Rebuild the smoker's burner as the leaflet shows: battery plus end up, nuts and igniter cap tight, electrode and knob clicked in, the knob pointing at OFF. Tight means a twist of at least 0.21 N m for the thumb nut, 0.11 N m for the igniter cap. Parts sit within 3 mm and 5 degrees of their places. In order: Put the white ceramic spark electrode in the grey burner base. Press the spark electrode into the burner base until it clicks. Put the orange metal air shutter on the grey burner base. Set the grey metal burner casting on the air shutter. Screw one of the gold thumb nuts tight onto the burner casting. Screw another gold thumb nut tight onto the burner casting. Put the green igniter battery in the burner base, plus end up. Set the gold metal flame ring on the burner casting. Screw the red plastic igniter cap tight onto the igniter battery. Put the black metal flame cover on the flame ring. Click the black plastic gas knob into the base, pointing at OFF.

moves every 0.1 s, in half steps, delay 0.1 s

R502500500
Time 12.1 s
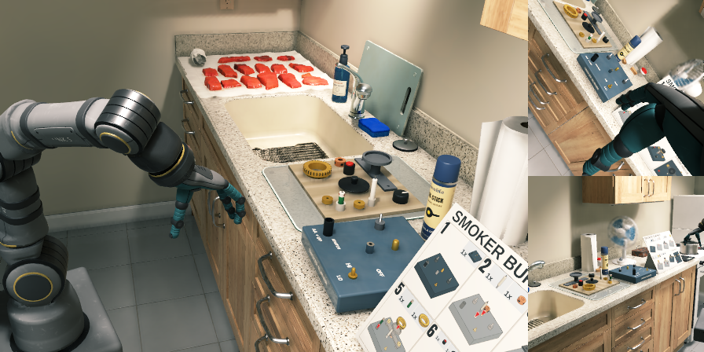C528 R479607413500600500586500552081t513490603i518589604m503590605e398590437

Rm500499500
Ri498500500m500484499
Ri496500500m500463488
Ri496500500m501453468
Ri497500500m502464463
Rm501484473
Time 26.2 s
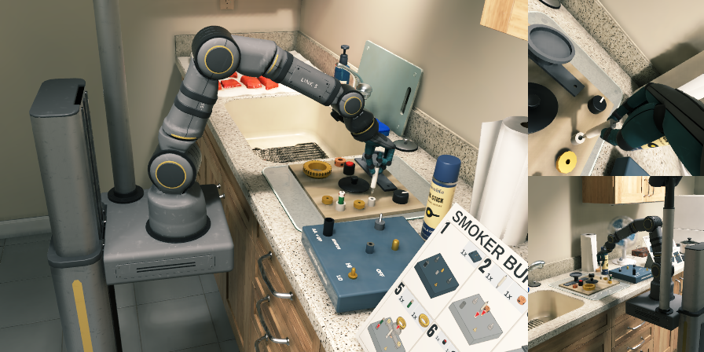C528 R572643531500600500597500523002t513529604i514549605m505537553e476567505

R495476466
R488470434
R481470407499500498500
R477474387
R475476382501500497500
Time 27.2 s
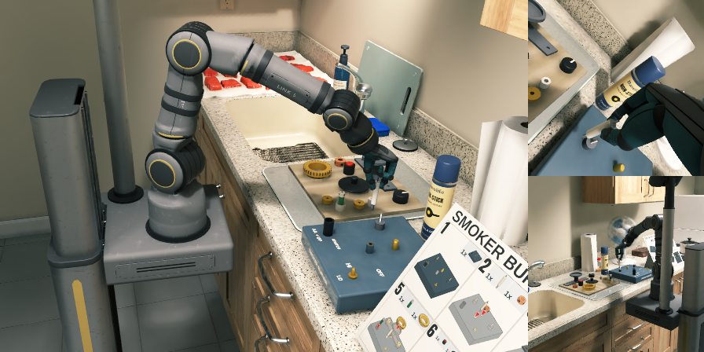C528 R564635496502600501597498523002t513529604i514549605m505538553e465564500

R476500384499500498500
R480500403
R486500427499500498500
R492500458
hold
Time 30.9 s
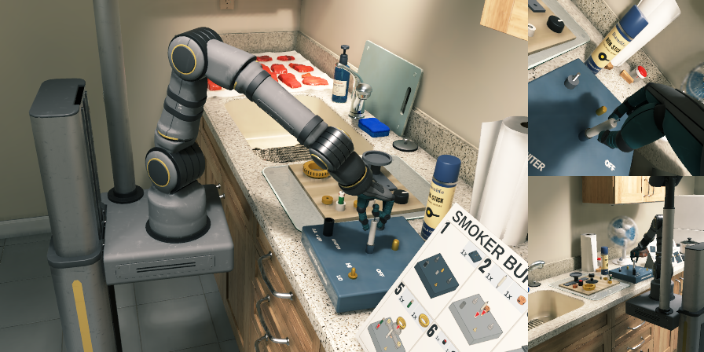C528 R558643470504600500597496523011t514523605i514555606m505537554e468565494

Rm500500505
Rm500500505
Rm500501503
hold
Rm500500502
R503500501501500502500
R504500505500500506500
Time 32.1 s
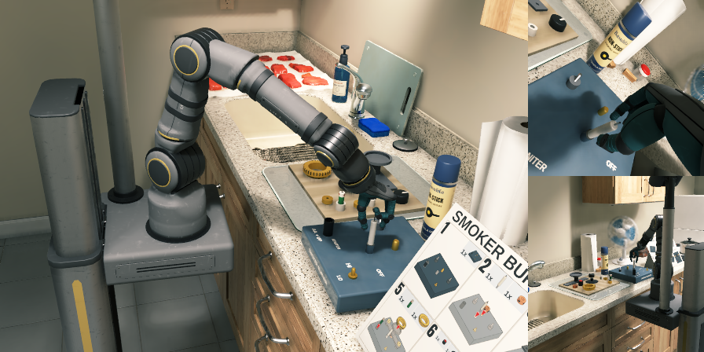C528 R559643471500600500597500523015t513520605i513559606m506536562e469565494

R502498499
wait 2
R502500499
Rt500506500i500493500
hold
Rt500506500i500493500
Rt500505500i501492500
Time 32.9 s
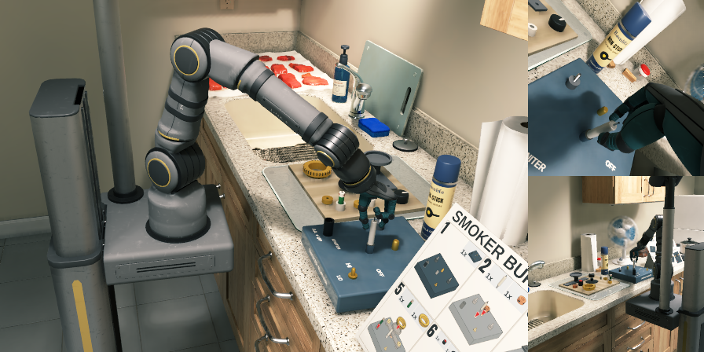C528 R559643471500600500597500523009t513524605i513554606m506536562e469566494

Rt500505500i501493500
Rt500505500i501492499
Rt500504499i501494498
Rt500508497i501491496m500500498
Rt501511496i502489496m500500497
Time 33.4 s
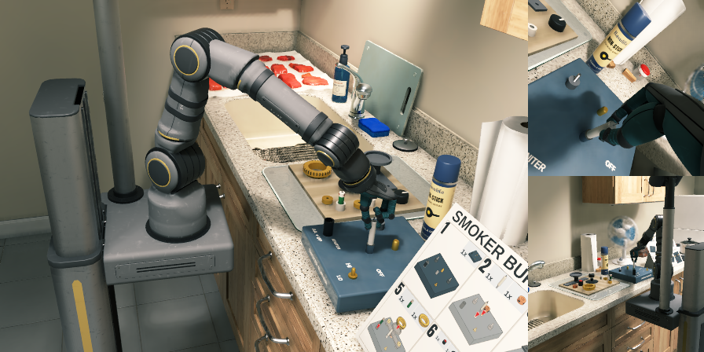C528 R559642471500600500597500523003t513527605i513548606m506536562e469566494

hold
Rt501512496i502489496m500500497
Rm500500497
hold
Rt501511497m500500497
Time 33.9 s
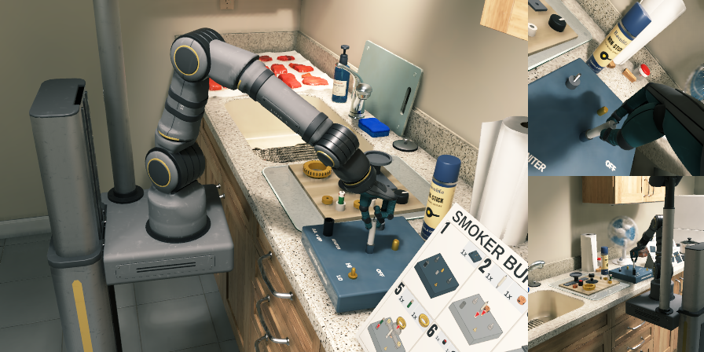C528 R559643471500600500597500523001t513528605i514548606m506536558e469566494

hold
hold
R501500502t503518494i503482493m500501498
R501502502t504527488i505474487
R500506500t504528487i506473486
R500510500m500501499
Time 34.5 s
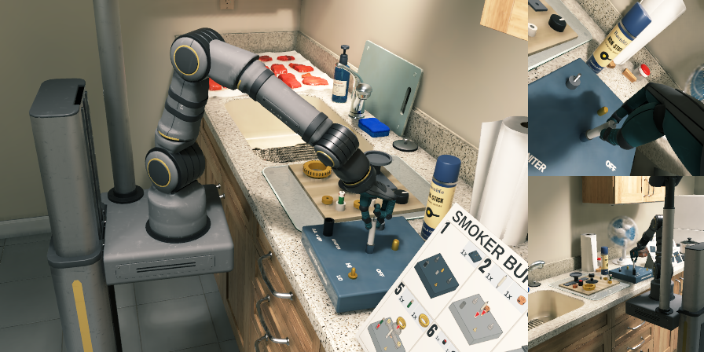C528 R559643471500600500597500523001t513528605i513547606m506537554e469566494

R500516500
R500520500
hold
hold
hold
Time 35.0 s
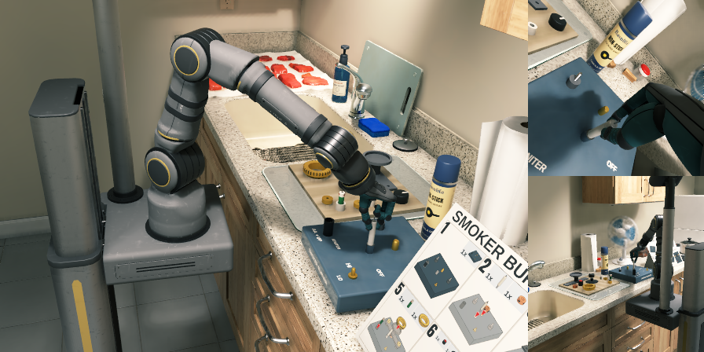C528 R559643471501600500597499523001t513530604i513547606m506538553e470566494

R500510500t503522491i505476489m500500499
R500502500t502518493i504479491
R502496499t501516494i503481492
R502492499t501514495i503483493
Rt501513496i502484494
R501494502t501513496i501485494
Rt501512496
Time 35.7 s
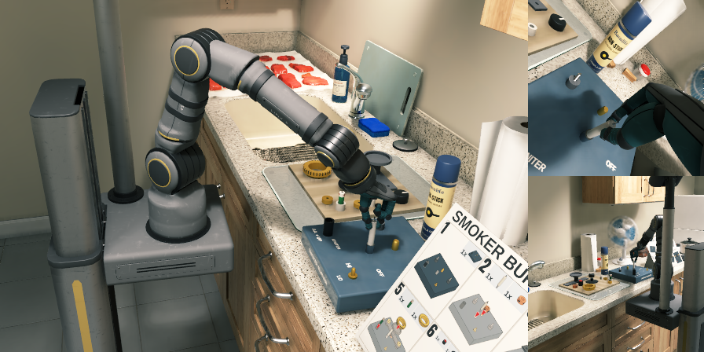C528 R559643471500600500597500523002t513529605i513548606m506538552e469566494

Ri502486495
Ri501487495
Rt501509498i501490497
Rt500503499i501497499
Rt500499500i501500500
Rt500499500i501501500
Rt500498500i500502500
Rt500498500i500502500
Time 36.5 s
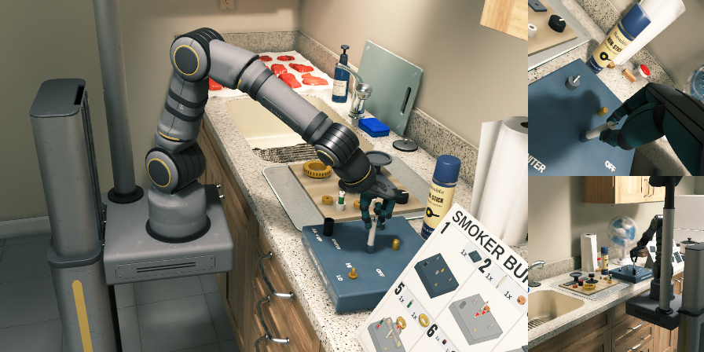C528 R559642471500600500597500523005t512526605i514550607m506538552e469565494

Rt501495499i500507499m500500501
Rt500494499i499508499m500500502
Rt500496500m500499506
Ri499503500m500500505
R500496500m500500505
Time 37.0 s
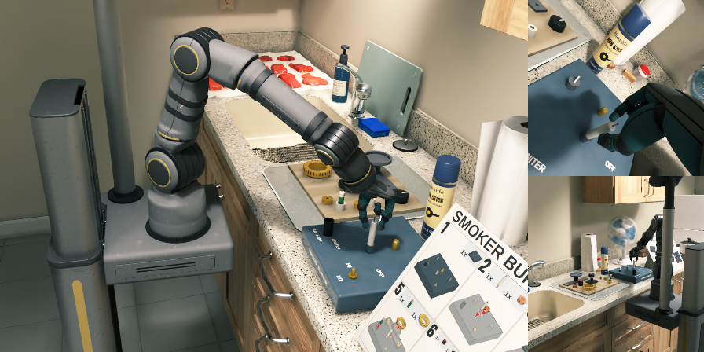C528 R559642471500600500597500523014t512521604i513557606m506538555e469565494

R500478500m500500504
R502456499m500499503
R502444499m500499503
R502444499
R500462500
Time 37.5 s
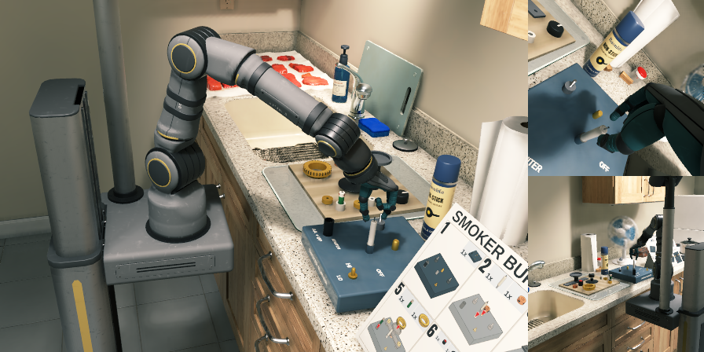C528 R559636471500600500597500523015t512520605i513558606m506537561e468565496

hold
hold
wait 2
Ri500501500
Rt500493501i501509501m499501510
Rt500482501i503519501m498509527
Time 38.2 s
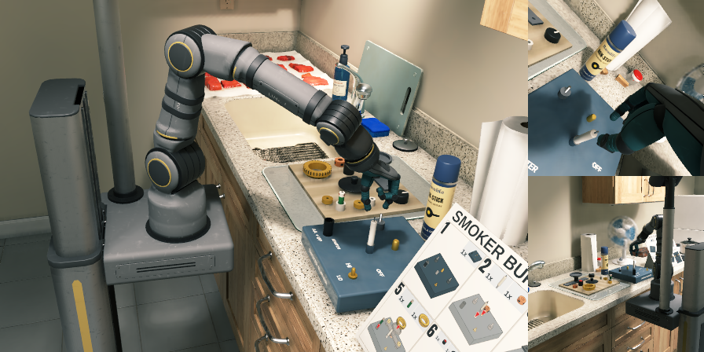C528 R559631471500600500597500523014t512520605i513558606m506536562e466565496

Rt500474499i505523500m498533539
Rt501476497i505519498m500549532
Ri505514497m501540516
Ri503508498m502524502
Rm501511499
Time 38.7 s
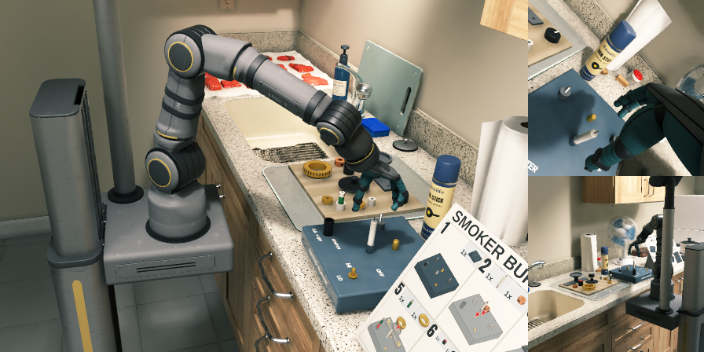C528 R559631471500600500597500523077t513493604i519585605m504579606e466565496

hold
hold
hold
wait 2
R501500521500502500500t500507502i500498501m500497501
R501500548500504500500t500514501i500492501m500491500
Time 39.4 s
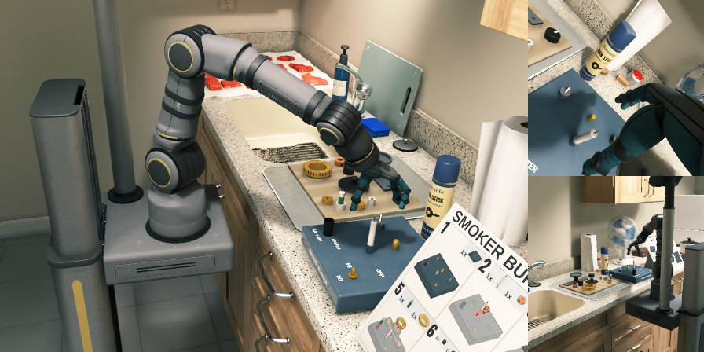C528 R559631471500600500597500523081t513490603i520590604m505589605e466565496

R500500582500506500500t500517501i500488501m500488500
R500498608500508500500t500513500i500488500m500489500
R498500621500510500500t499505500i500489500m500488500
R500500626500510500500t500502500i500499500m500496500
R500500626501510502500t500507500i500499500m500498500
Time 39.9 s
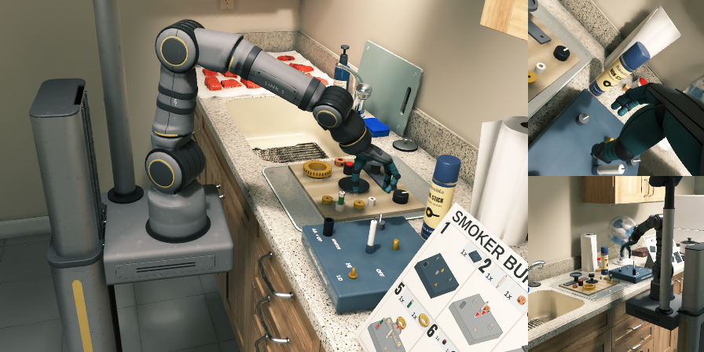C528 R559631491500600500599500517053t513507604i520573605m505573605e461563501

R500498626501510502500t500503500i500498500m500498500
R500500626500510500500t500502500i500496500m500495500
R500500626502510499500i500495500
R500500626502510499500i499500500m501500500
R500502626502510499500t500505500i500498500m500499500
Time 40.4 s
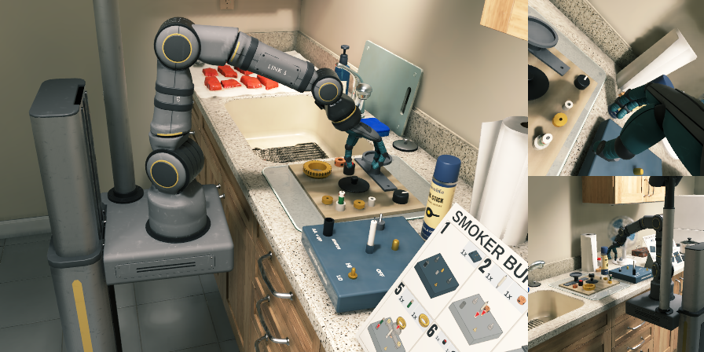C528 R559632519500600500600500510046t513511604i520570605m505569605e458563505

R500510626500510500500t499500500i500498500m500499500
R500520625500510500500t500502500i500498500m500498500
R500532620502512499500t500498500i500498500e565512499
R501544616502512499500e577518504
R502554611502512499500
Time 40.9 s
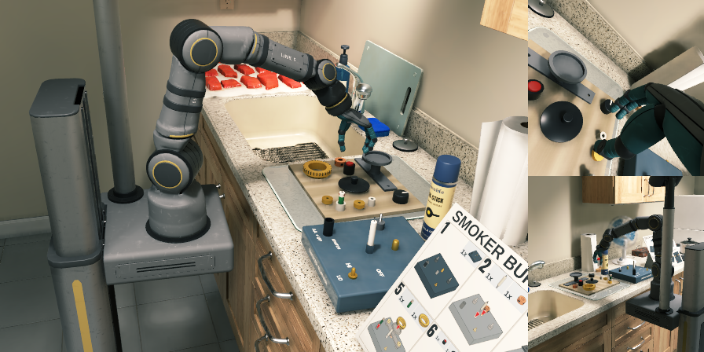C528 R558636547499600499600501502043t513512604i520568605m505568605e467564506

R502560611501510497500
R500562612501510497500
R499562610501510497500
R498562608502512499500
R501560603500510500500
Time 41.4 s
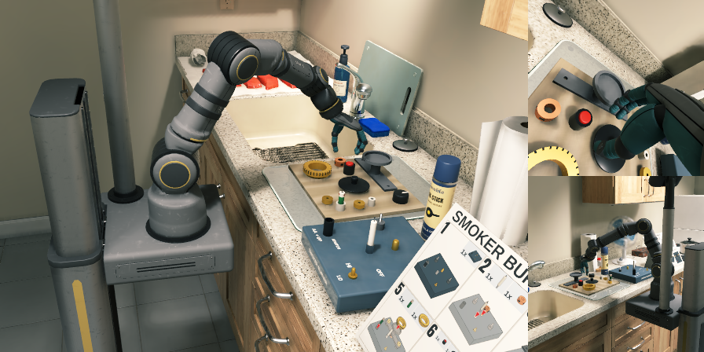C528 R559649572500600500600500494044t513511604i520567605m505568605e485572513

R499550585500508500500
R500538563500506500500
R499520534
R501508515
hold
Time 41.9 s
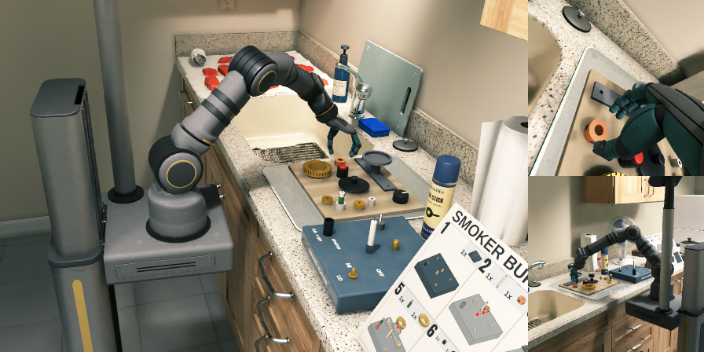C528 R559658587499600499599501488044t513511604i520567605m505568605e494582525

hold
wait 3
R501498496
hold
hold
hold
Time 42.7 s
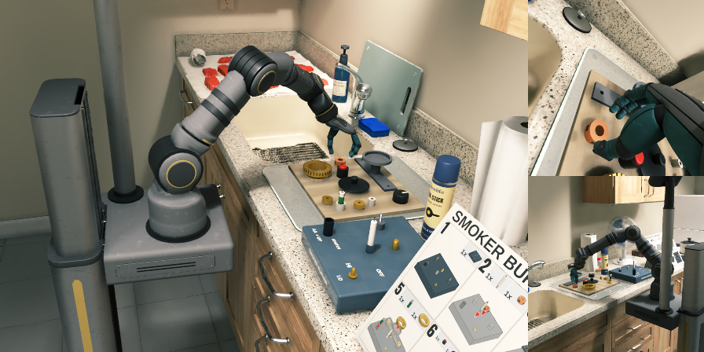C528 R559658587500600500599500488044t513511604i520567605m505568605e494582525

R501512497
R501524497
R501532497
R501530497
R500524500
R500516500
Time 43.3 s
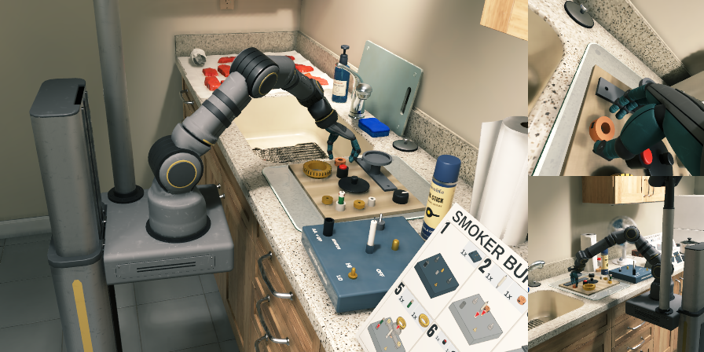C528 R559662587499600500599501488044t513511604i520567605m505568605e496583526

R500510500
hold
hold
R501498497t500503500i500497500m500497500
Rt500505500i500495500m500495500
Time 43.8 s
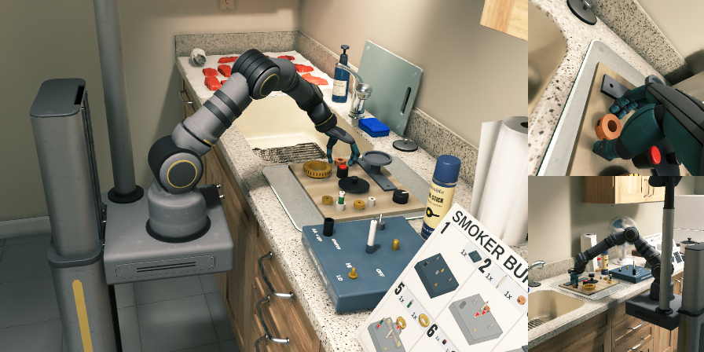C528 R559665587499600500599500488044t513511604i520567605m505568605e496584527

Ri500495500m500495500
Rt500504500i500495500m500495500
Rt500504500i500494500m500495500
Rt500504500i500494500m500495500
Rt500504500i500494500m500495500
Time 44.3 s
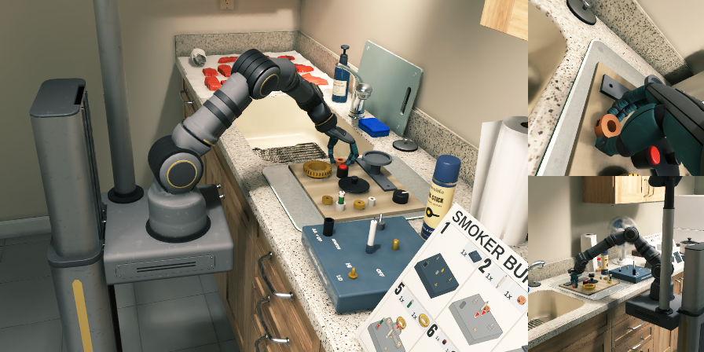C528 R559665587499600500599500488030t513517604i520559606m505560605e496584527

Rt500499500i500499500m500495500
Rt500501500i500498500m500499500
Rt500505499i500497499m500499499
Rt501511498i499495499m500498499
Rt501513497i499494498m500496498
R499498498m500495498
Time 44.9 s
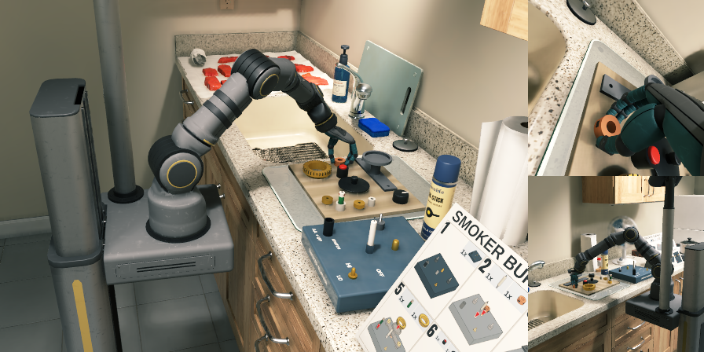C528 R559665587499600500599500488026t513518604i520557606m505557605e496584527

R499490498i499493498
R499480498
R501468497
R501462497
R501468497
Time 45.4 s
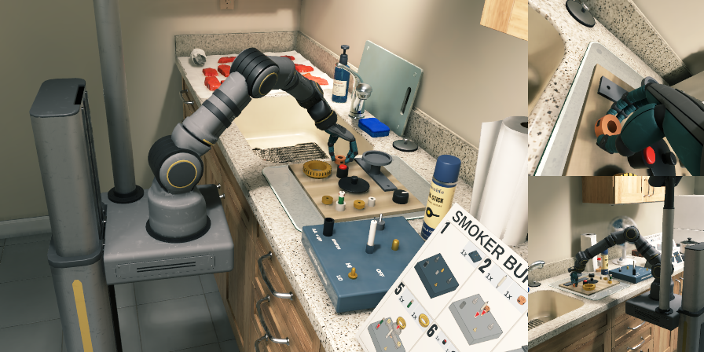C528 R559662587500600500599500488025t513519604i520557605m505557605e495583526

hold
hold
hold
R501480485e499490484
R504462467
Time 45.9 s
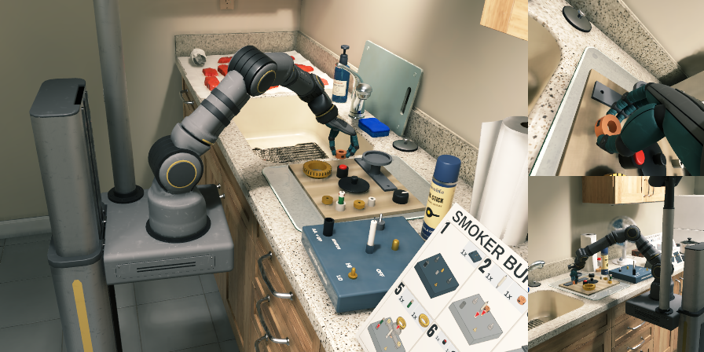C528 R559658587500600500599500488025t513519604i520556605m505557605e494582525

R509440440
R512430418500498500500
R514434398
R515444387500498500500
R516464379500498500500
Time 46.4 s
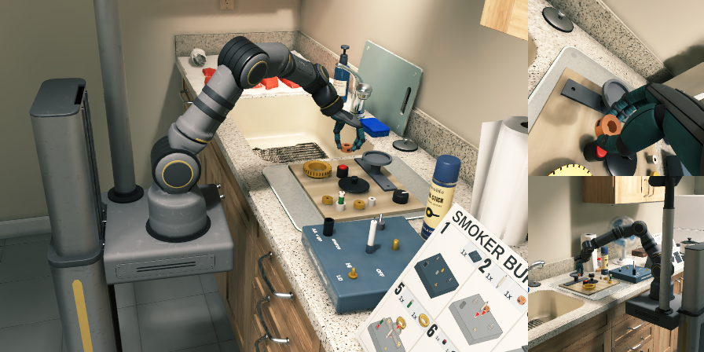C528 R560647574500600500599500489025t513519604i520556605m505557605e488574516

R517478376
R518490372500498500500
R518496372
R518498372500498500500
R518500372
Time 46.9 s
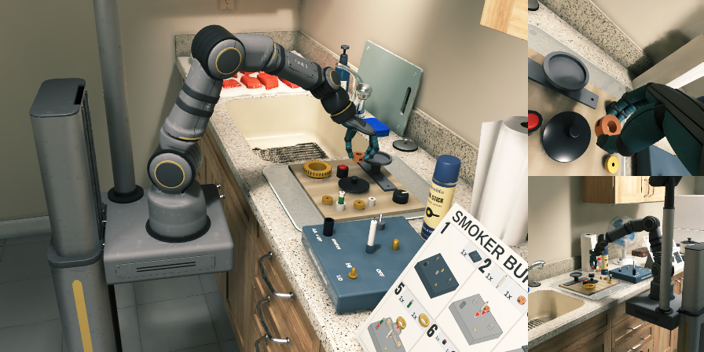C528 R564642547500600500600500491025t513519604i520556605m505557605e476567506

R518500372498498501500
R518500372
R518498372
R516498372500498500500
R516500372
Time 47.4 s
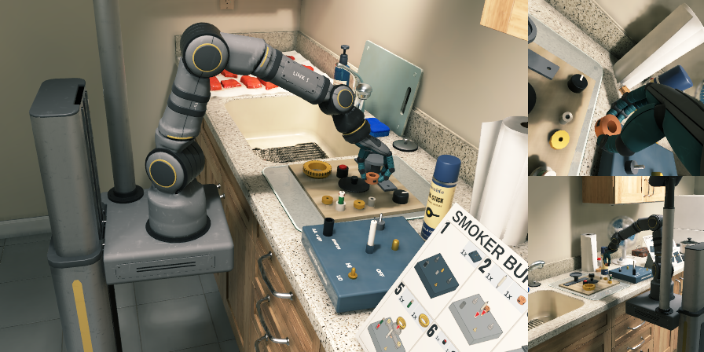C528 R568642519500600500600500492025t513519604i520556605m505557605e471565501

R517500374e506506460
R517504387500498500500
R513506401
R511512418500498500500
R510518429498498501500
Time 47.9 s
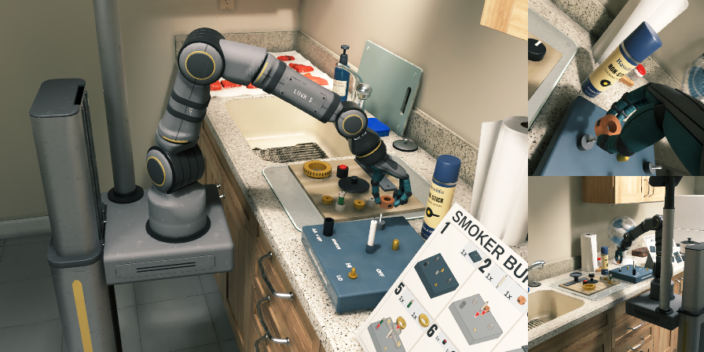C528 R571643493500600500600500493025t513519604i520556605m505557605e472566493

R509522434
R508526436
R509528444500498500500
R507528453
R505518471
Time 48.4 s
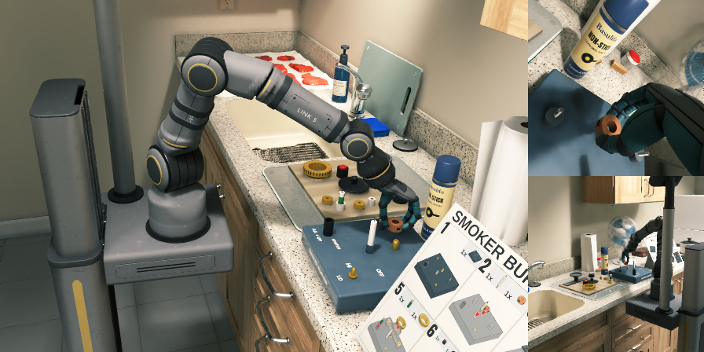C528 R572648478500600500600500494025t513519604i520556605m505557605e475569486

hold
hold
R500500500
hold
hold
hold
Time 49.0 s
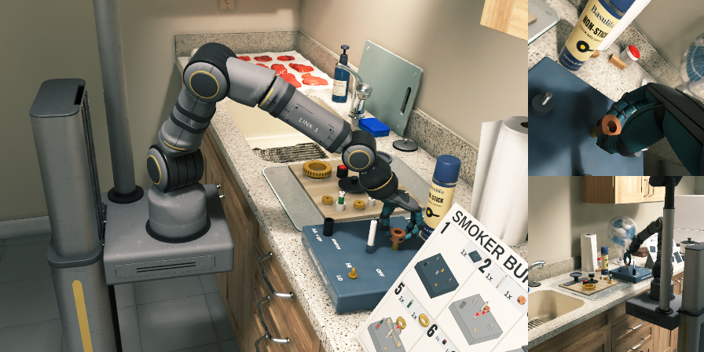C528 R573650474500600500600500495025t513519604i520556605m505557605e476570483

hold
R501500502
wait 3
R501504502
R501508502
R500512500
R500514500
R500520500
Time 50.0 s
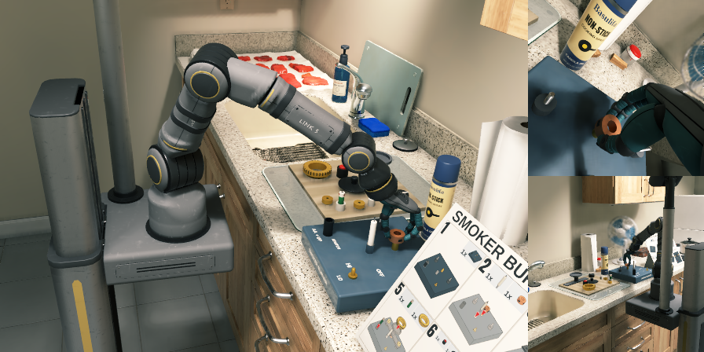C528 R573651475500600500600500495025t513519604i520556605m505557605e477571483

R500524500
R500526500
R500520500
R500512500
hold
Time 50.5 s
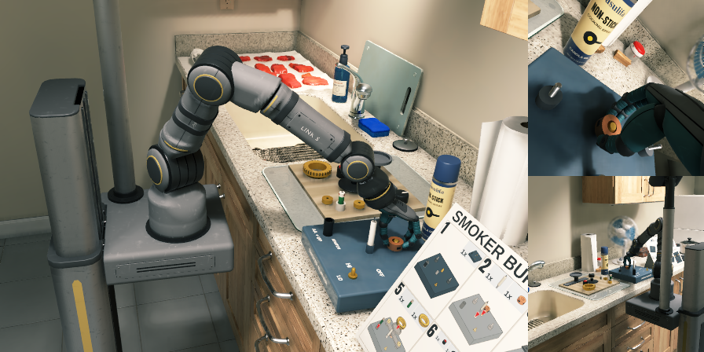C528 R573656475500600500600500495024t513520604i520556605m505557605e478572482

hold
R502500499
hold
Rt500508499i500495499m500496499
R500500500t500503500i500498500m500499500
Rt500499500i500501500m500501500
Rt500499500i499502500m500501500
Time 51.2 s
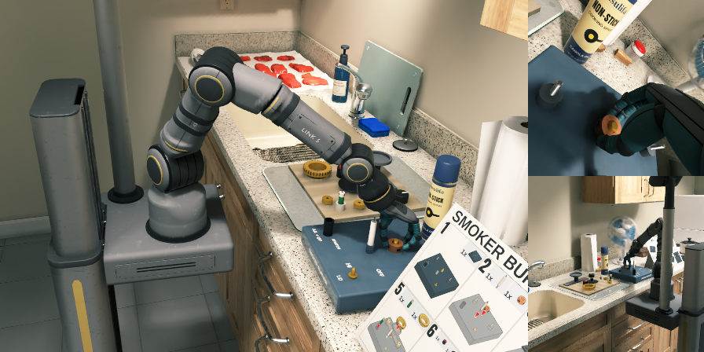C528 R573657475500600500600500495026t513519605i520557606m506557605e479572482

Rt500498500i499502500m500502500
Rt500498500i500503500m500503500
Rt500495500i500507500m500507500
Rt500495500i500507500m500507500
hold
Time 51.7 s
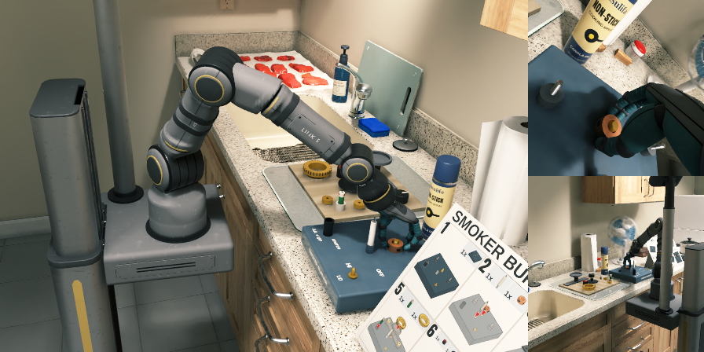C528 R573657475500600500600500495035t513515605i520563606m506563605e479572482

Ri500503500
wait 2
R500496500
R501478502
R501460508t500498500i500502500m500503500
R499456528500494500500t500492500i500508500m500508500
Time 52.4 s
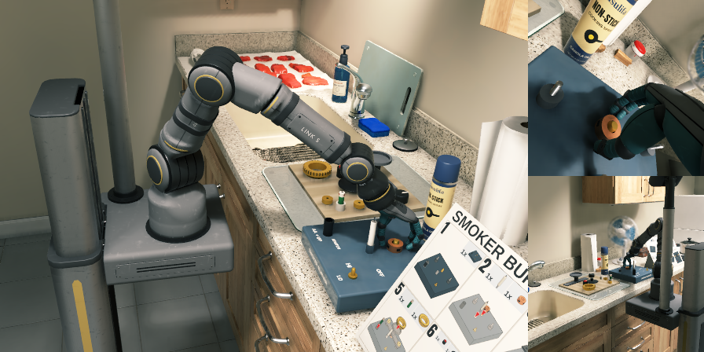C528 R573656475500600500600500495042t513512605i520567606m506566605e478572482

R497464554500488500500t500487500i500513500m500513500
R494478582500480500500t500483500i500516500m500516500
R493490606500476500500t500484499i500515499m500516500
R493496618500472500500
R493498625500470500500
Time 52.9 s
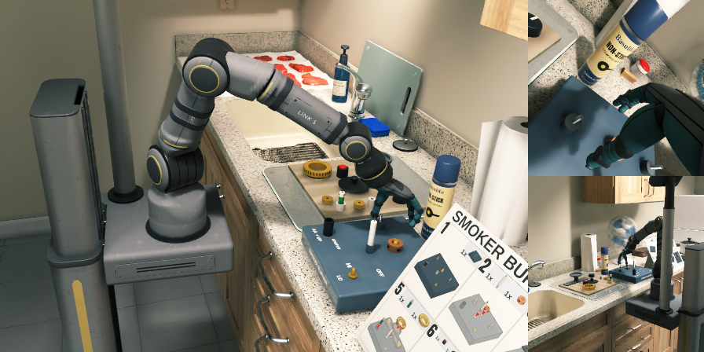C528 R572649487500600499600500505078t512494605i520585606m506584606e475569487

R496498626502470499500
R500498625503470501500
R504498625501472502500
R506498625501472502500
R510498625500470500500
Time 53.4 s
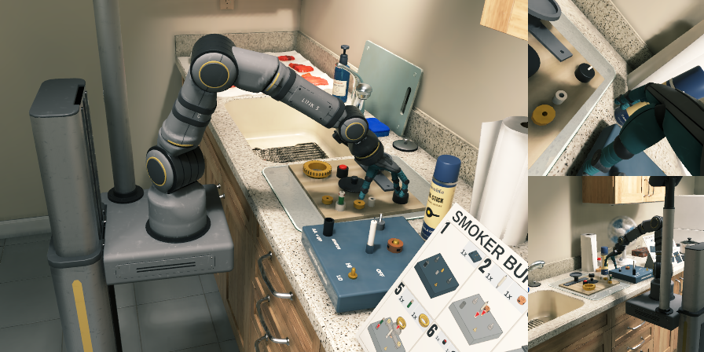C528 R571649515500600500596500527081t512490603i520587605m506589605e478569492

R512498625502470499500e544520511
R516498623502470499500e551524514
R520498622502472499500e555530519
R522498623500472500500e560534526
R526498622500472500500
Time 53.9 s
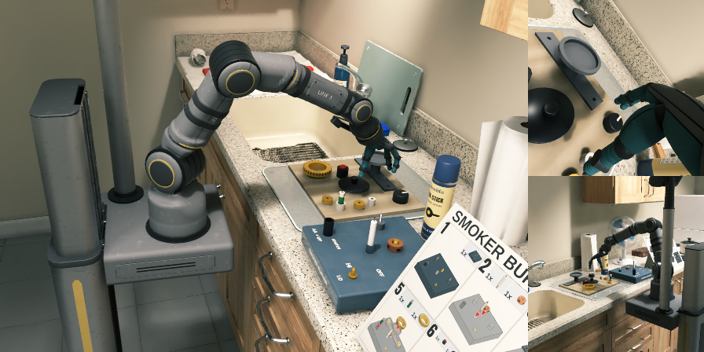C528 R574648543499600500588501548081t512490603i520587605m506589605e487573495

R527498619501472497500
R528498615501472497500
R522498596502476499500
R516498573502482499500
R510498541
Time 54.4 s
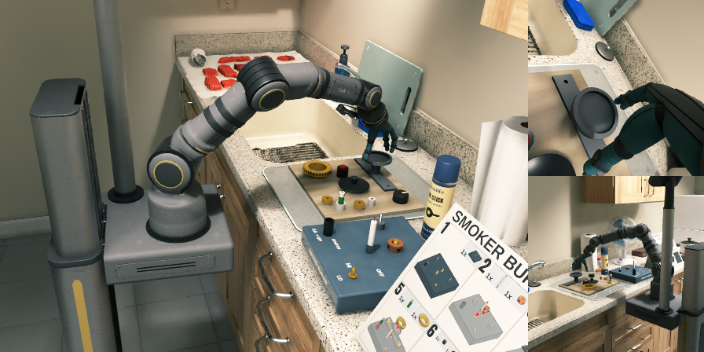C528 R580648568499600499576501565081t512490603i520587605m506589605e501583504

hold
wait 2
R499500498500500500500
hold
R499506498501500497500
R502518499505500496500
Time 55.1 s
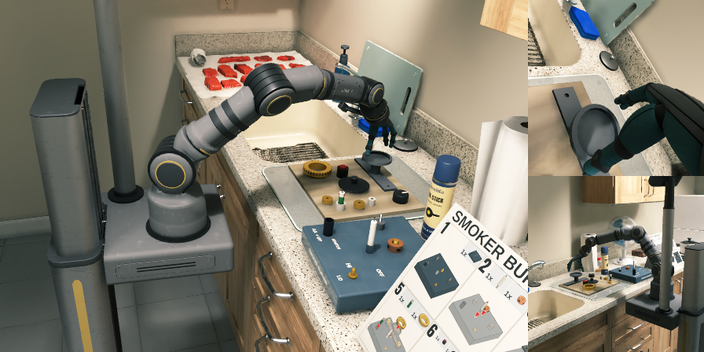C528 R581648574500600500573500568081t512490603i520587605m506589605e504586506

R504530499504500494500
R502534499
R499530498
R499522498
hold
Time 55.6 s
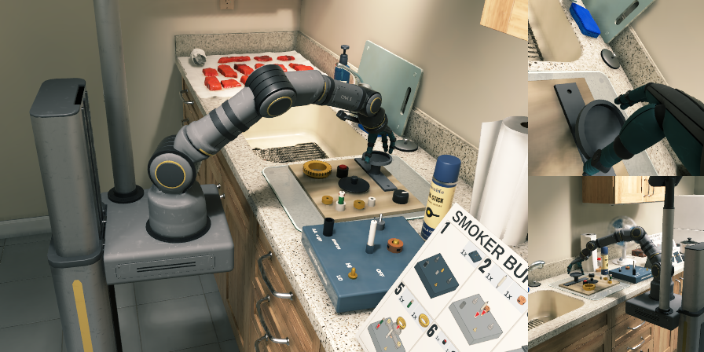C528 R582654574503600502573497568081t512490603i520587605m506589605e504587506

R502504499
hold
Rt500507501i500497500m500498499
Rt500509501i500495500m500495499
Rt500504501i500498500m500495500
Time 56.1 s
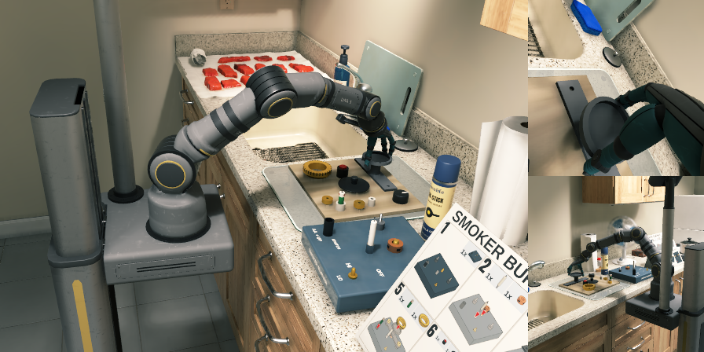C528 R582655574503600502573497568081t512492604i520586605m506588605e504587506

Ri500502499m500494500
Rm500494500
R499500498m500494500
Rt501508502i500499500m500498501
Rt501515503i500496501m500496501
Rt501521503i500493502m500492501
Rt500521503m500491500
Ri499493502
Rm500491500
Rt501519502
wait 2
Rt500509502i500496501m500495500
Rt500499500i500501500m500500501
Rm500501500
Rt500499500i500502500m500502500
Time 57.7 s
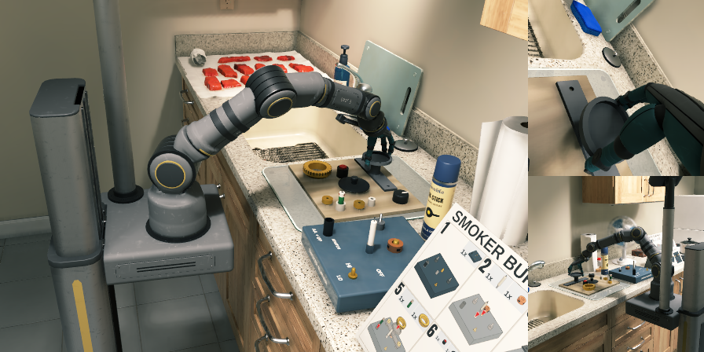C528 R582655574503600502573496568080t512491604i520586606m505583606e504587506

Rm500502500
Rt500499500m500503500
Rt500499500
hold
Rt501500500i500494500m500496499
hold
Ri500494500m500495500
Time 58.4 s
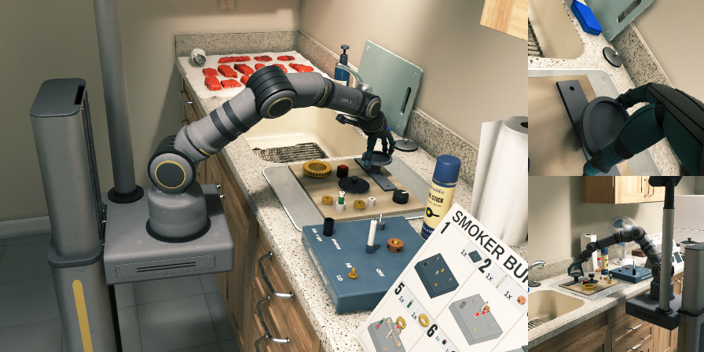C528 R582655574503600502573497568081t512489603i520584605m505585605e504587506

Ri500501500m500494500
Rt500508502i500497501m500498500
Rt500515503i500493501m500495500
Rt501521503i499489501m500492500
Rt501520503i499489501m500490500
hold
Ri499488502
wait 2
Rt501528502i499484501m500486500
Rt501536501i499480501m500482499
R499498498
R499496498t502536500
R500494500i498480500m500482498
R500492500
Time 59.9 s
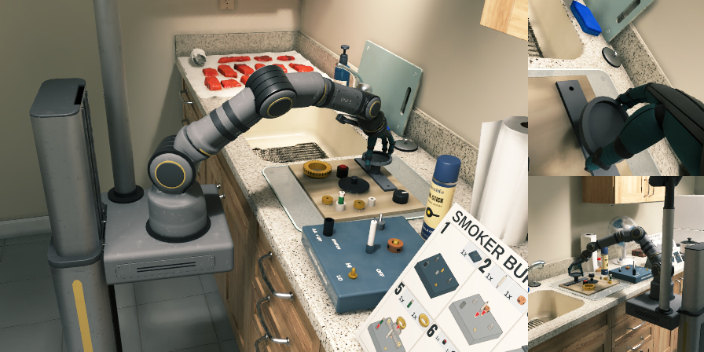C528 R582655574503600502573496568075t512494604i520582605m505582605e504587506

R500490500
R500488500
R500484500
R499482498
R499480498
R499480498
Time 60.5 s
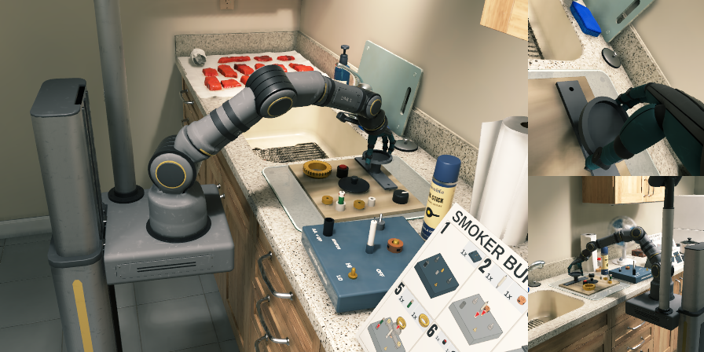C528 R582654574503600502573497568074t513495604i520582605m505582605e504586506

R499474498
R497474499
R499474496
R499478496
hold
